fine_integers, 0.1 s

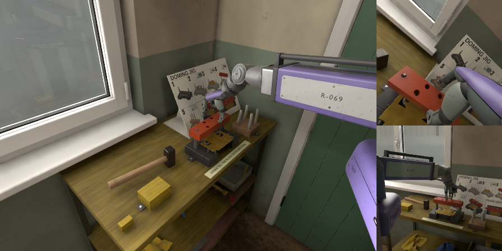R 536 -351 909, -3 0 -100, 90 -43 -3, 64, tips 15 8 122, 24 88 123, 6 87 123, -9 31 77, -19 33 70. Base. Camera 398 419 1367, 25 -80 -55, -95 -31 3
53594,-35137,90923,-26381,-16710,361,6435,1458,793,12230,2423,8769,12310,624,8688,12333,-851,3141,7749,-1859,3276,6952,0,0,0

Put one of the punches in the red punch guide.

51068,-38022,92674,-26871,-15892,357,6429,1467,726,12153,2417,8765,12321,628,8667,12331,-851,3137,7736,-1758,3263,7033,4,3,0
